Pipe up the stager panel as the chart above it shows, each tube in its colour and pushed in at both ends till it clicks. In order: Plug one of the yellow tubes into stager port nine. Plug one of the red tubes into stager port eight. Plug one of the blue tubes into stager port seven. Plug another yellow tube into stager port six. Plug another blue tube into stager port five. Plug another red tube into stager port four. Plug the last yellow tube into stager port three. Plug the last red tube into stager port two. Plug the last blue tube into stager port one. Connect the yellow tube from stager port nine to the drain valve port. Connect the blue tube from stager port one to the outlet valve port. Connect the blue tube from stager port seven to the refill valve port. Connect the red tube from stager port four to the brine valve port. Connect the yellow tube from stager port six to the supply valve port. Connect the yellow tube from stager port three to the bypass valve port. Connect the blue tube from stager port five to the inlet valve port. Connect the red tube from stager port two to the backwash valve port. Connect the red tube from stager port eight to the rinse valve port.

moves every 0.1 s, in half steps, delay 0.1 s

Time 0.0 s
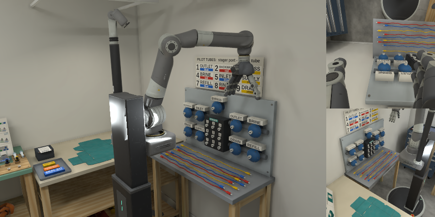C513 R606565596500600500441500581152t500408676i530590678m500590678r470590678e508497578

hold
E510494
E535481
E565464
E585453
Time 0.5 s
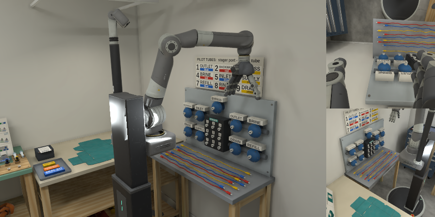C513 R606565596500600500441500581152t500408676i530590678m500590678r470590678e508497578

E585453
E563465
hold
hold
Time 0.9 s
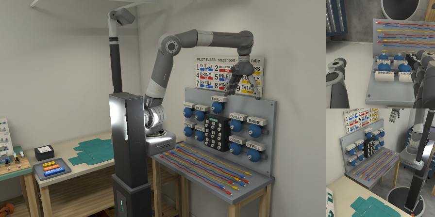C513 R606565596500600500441500581152t500408676i530590678m500590678r470590678e508497578

hold
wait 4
Ri500503499r500503499
Ri500513494r500513494
Ri500520490r500520490
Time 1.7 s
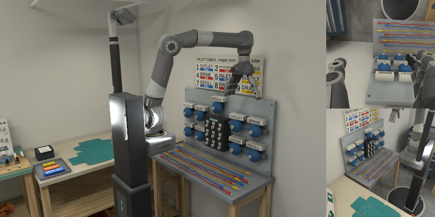C513 R606565596500600500441500581152t500408676i530591678m500590678r470591678e508497578

Ri500528482r500528482
Ri500522485r500522485
Ri500515489r500515489
Ri500508494r500508494
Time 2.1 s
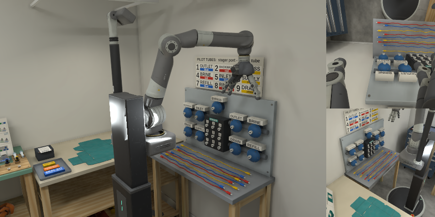C513 R606565596500600500441500581152t500407676i530620661m500590678r470620661e508497578

hold
Rt500501500m500499500
R492506514501498498500t500509500m500491500
R481514535503496495500t500512500m500488500
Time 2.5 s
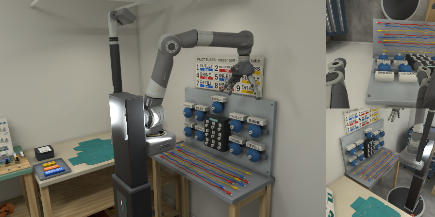C513 R606565596500600500441500581152t500408676i530624658m500589678r470624658e508497578

R469520558506492494500t500511500m500489500
R459526574507490493500t500509499m500490499
R469522558507492493500t500508499m500489499
R486508527t500507500m500489500
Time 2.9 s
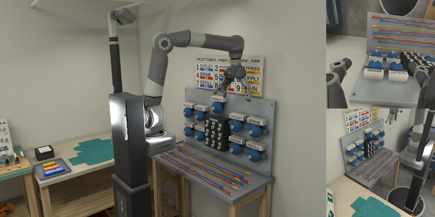C513 R598570609505600504436500577129t500421676i530624658m500574678r470624658e500495585

R499500502t500507500m500488500
Rt500507500m500488500
Rt500507500m500488500
Rt500508500m500488500
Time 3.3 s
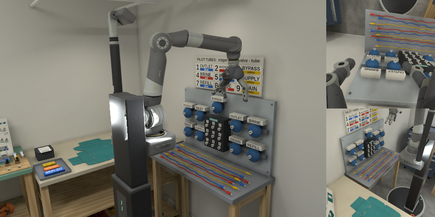C513 R598571611506600506435499576107t500429676i530624658m500560678r470624658e497494588

Rt500508499m500488499
R500500500t500509500m500488495
Rt500510500m500488489
R499498502t500510500m500486483
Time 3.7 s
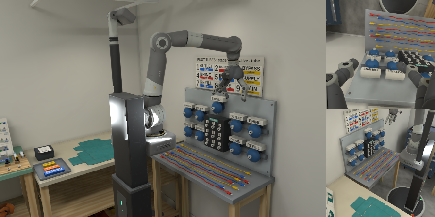C513 R598571611506600506435499576084t500438676i530624658m500545675r470624658e497494588

Rt500510500m500489487
Rt500509499m500490492
Rt500511493m500490498
Rt500512489m500487500
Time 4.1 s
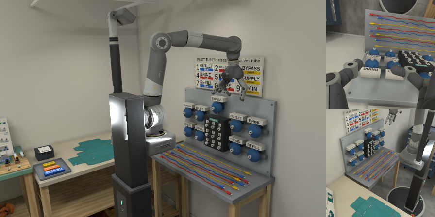C513 R598571611506600506435499576055t500450675i530624658m500529660r470624658e497494588

R499502502t500512485m500490500
R498502503t500513487m500495500
R499504506t500510491m500497499
R499504509498498499500t500508496m500499500
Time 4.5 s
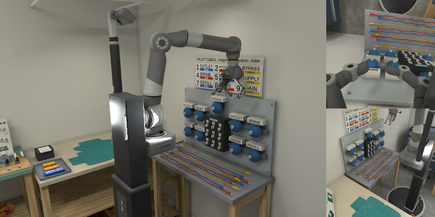C513 R597571611506600506435499576032t500465660i530624658m500520660r470624658e497494588

R497506512t500505499
R495508516500498500500t500505501
R496508518501496498500t500507501
R496510518499496497500
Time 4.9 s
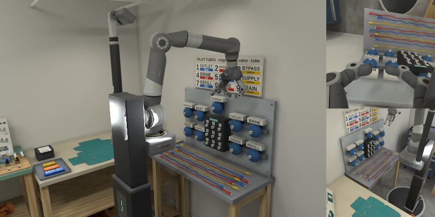C513 R597573615506600505434500575023t500472658i530624658m500519660r470624658e497494589

R495510520t500506500
R493510524499496497500t500500499m500498499
R491512525t500502498i500499501m500494497r500499501
R489514526499496497500t500500499i500501499m500498499r500501499
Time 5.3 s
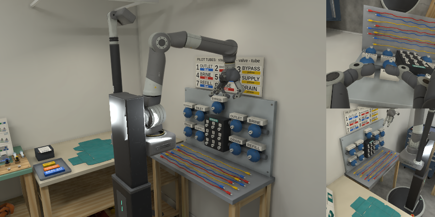C513 R595575620508600505432502573018t500476657i530623658m500518659r470623658e495494590

R490514527500496496500t500503499i500499501m500496498r500499501
R489512529502496497500t500502501i500502498m500503502r500502498
R487512529502494497500
R487512529502494497500i500502498r500502498
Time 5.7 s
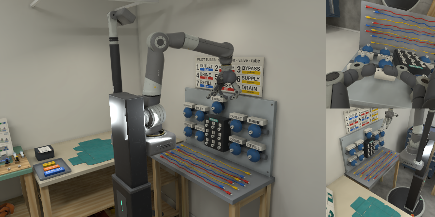C513 R593578626510599506429503571015t500478657i530623659m500517660r470623659e493493593

R486512531500496496500
R486512531501496494500i500503497m500501500r500503497e483498508
R483512532503496495500e485498502
R479514539505494496500
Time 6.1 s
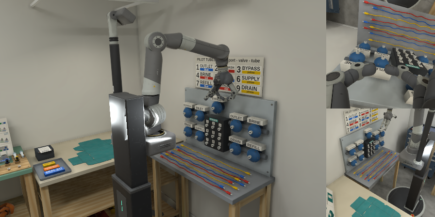C513 R590580632513599506428505569017t500479658i530622659m500519660r470622659e490493595

R474518545506494494500
R471518550507492493500
R473514544505494491500
R478508531504496493500e480500495
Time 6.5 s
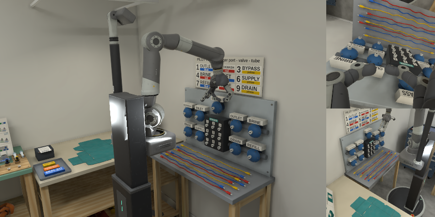C513 R585584641517598510425506566017t500479658i530623659m500519660r470623659e485493596

R482508526505496496500
R478508531507494497500
R478508529507496497500
R479506527508496495500e486500489
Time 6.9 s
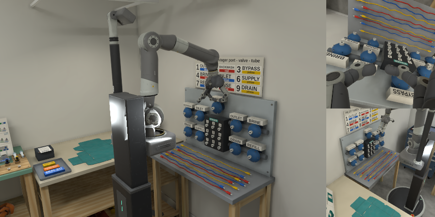C513 R581585646519597514423506564017t500479658i530623659m500519660r470623659e483493595

R481506523508496495500e486500484
R480506525507496497500e488500485
R479506522507498497500e488500488
R480506521507498497500e488500488
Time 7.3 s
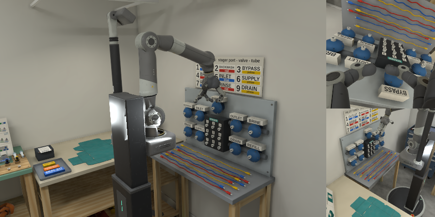C513 R577587652522596519422505562017t500479658i530623659m500519660r470623659e480493592

R482506517507496497500e491500488
R484504518507498500500e493500489
R483506516507498500500e495502490
R486504515506498499500e493502489
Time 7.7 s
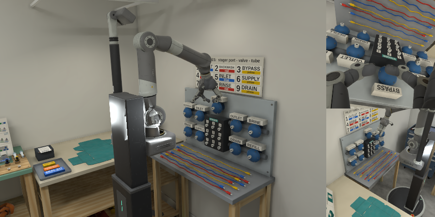C513 R573588656523594525421503561017t500479658i530623659m500519660r470623659e478493590

R484502514506498499500e495500490
R486504510506498499500e496500491
R489504510e498500492
R492502509504498500500e498502492
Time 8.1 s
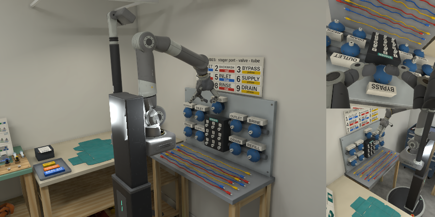C513 R570589659523593528420502560017t500479658i530623659m500519660r470623659e476493587

R492502509e498500492
R492502505503500499500
R495502504
R496500502
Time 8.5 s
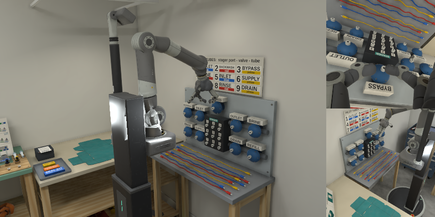C513 R568589661524592531420500560017t500479658i530623659m500519660r470623659e476493586

R499500502
hold
R500500500
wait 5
R501500498
hold
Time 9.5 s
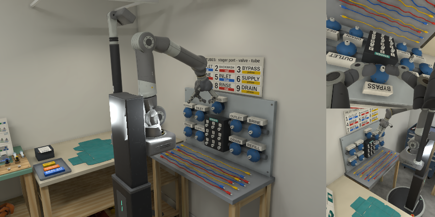C513 R568589661523592531420500560017t500479658i530623659m500519660r470623659e476493586

hold
hold
B494500500
B480500500
B467500500
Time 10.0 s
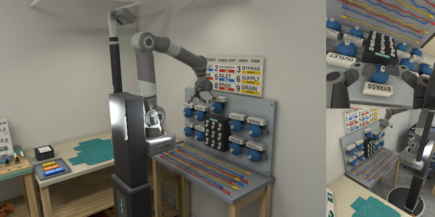C513 R567590660523592531420500560017t500479658i530623659m500519660r470623659e473493583

B462500500
B467500501
B481500501
hold
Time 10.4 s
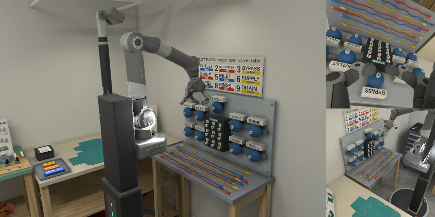C513 R555589651524592531420500560017t500479658i530623659m500519660r470623659e463493576

hold
hold
hold
hold
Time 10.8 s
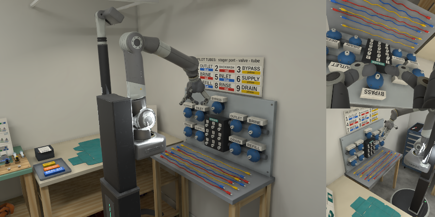C513 R554590651523592531420500560017t500479658i530623659m500519660r470622659e462493576

hold
hold
hold
hold
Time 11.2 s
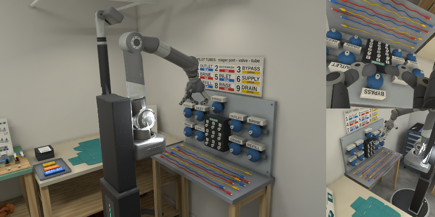C513 R554589651523592531420500560017t500479658i530623659m500519660r470623659e462493575

hold
R500504500
R500514500e500514500
R500528500e500530500
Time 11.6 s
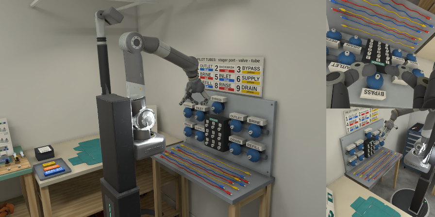C513 R554591651523592531420500560017t500479658i530623659m500519660r470623659e462494576

R500538500e500540500
R500546500e502540501
R500550500e503540502
R500544500e502540501
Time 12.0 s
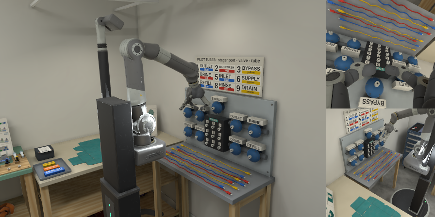C513 R554600651523592531420500560017t500479658i530623659m500519660r470622659e462501576

R500540500e498540499
R498540499e500540500
R500538500e500540500
R500540500e500540500
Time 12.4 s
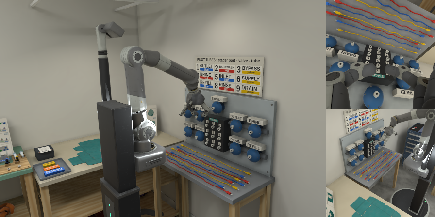C513 R554609651523592531420500560017t500479658i530623659m500519660r470622659e463510576

R500538500e500540500
R500538500e500540500
R500538500e500540500
R500540500e500540500
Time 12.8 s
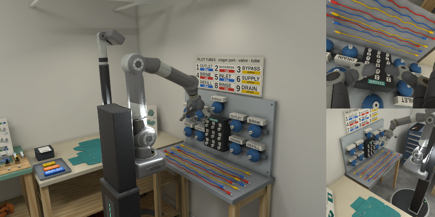C513 R554619651523592531420500560017t500479658i530623659m500519660r470623659e463521576

R500534500e498540499
R500524500e495538497
hold
hold
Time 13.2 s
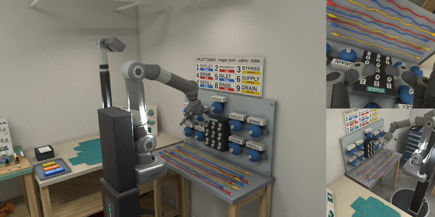C513 R554624651523592531420500560017t500479658i530623659m500519660r470622659e462528575

R501500498
hold
hold
R489516514499494502500
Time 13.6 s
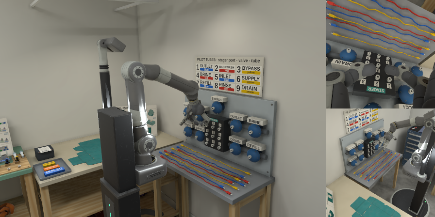C513 R554624651523592531420500560017t500479658i530623659m500519660r470623659e462528575

R476532532498488503500
R466548547495482504500
R458558556494478506500
R457562558494476506500
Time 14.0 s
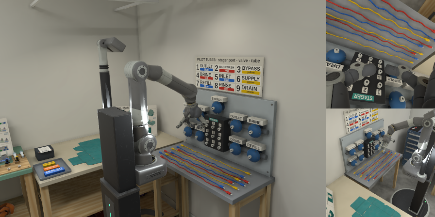C513 R547634661516594530413499549017t500479658i530623659m500519660r470623659e468528581

R456562560495476504500
R454560559495476504500
R454560559494476506500
R456560560494476506500
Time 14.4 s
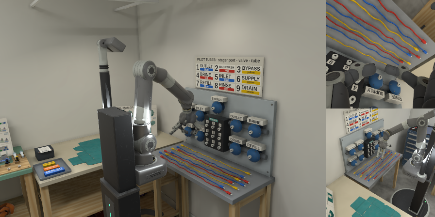C513 R538646672509596528406498534017t500479658i530623659m500519660r470623659e475528588

R456560560493476503500
R454560559493476503500
R454562559493476503500
R456562560493476503500
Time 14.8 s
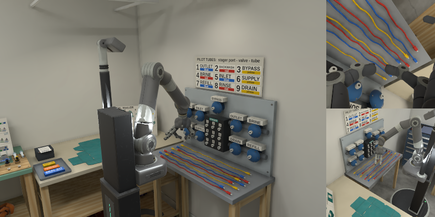C513 R526662687500598522401497514017t500479658i530623659m500519660r470622659e487533606

R456560560494476501500
R457558558494476501500
R457556554494478501500
R468544541496484502500
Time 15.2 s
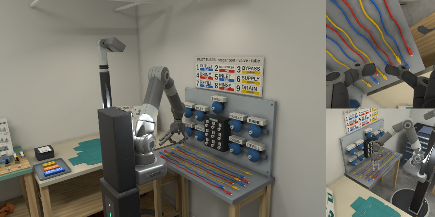C513 R516676700495599516400496496017t500479658i530622659m500519660r470622659e494540621

R478528529497488501500
R489512514
hold
hold
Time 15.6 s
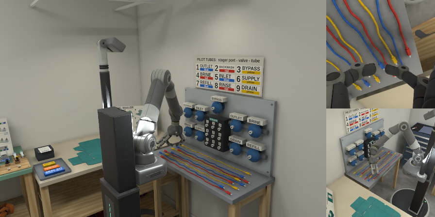C513 R513680704494599514401495490017t500479658i530622659m500519660r470622659e495543626

hold
R492508505500492500500
R483518508497482501500
R477526511494476499500
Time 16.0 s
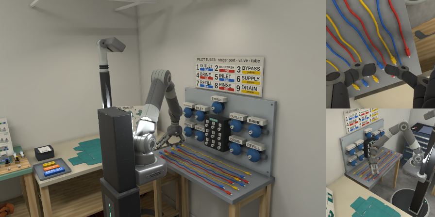C513 R511681705493599513401495484017t500479658i530622659m500519660r470622659e496545628

R471530513494470499500
R466530514494468499500
R467530515495468497500
R468528513495468497500
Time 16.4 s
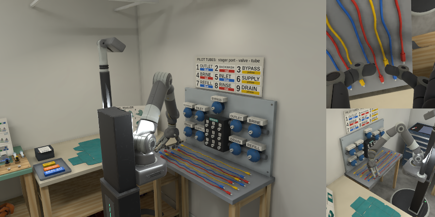C513 R505688708492600506408495461017t500479658i530622659m500519660r470622659e497550635

R472526511495470497500
R479532508495476497500e492522532
R483538508497484498500e493524531
R492538505498492499500e501522524
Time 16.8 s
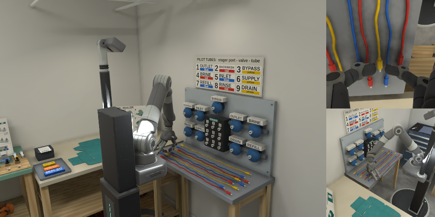C513 R500694710494600501417495445017t500479658i530623659m500519660r470622659e496553640

R498532499e504516517
R491518492
R482504487
R484500488
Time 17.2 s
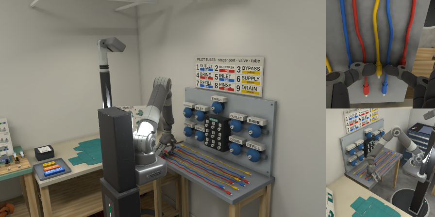C513 R497700709494600501418495443016t500479658i530622659m500518659r470622659e496556644

R494502491
R511504490m500502501
R521506485
R524508480
